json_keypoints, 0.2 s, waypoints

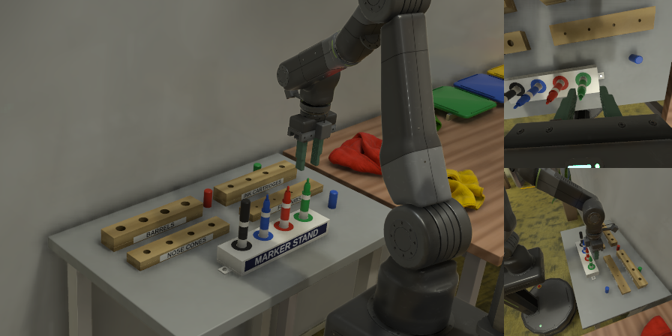R 484 -175 173, 0 1 -100, -8 -100 -1, 38. Base. Camera -517 1135 960, 60 -67 -44, -72 -69 8
{"arm": {"points": [484.2, -175.3, 292.9, 486.7, -145.7, 173.1, 481.8, -203.5, 172.8]}, "base": [0.0, 0.0, 0.000]}

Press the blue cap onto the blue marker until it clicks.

{"arm": {"points": [489.1, -229.5, 285.4, 490.6, -200.1, 165.5, 487.0, -258.0, 165.3]}, "base": [-0.1, 0.2, 0.000]}
